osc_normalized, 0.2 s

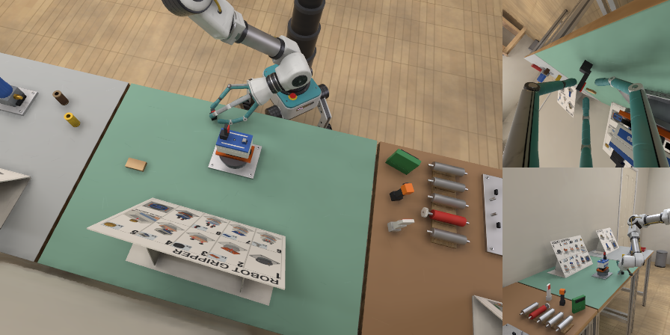R 290 -553 52, -22 -85 -48, 98 -21 -6, 42, tips 0 -29 200, 24 13 200, -24 13 199. Base. Camera 809 -721 875, -33 20 -92, 47 88 2

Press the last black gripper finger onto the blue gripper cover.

[-0.007, -0.004, -0.002, 0.064, -0.008, 0.000, 0.52, 0.000, 0.000, 0.000, 0.000, 0.000, 0.000, 0.000, 0.000, 0.000, 0.000, 0.000, 0.000]
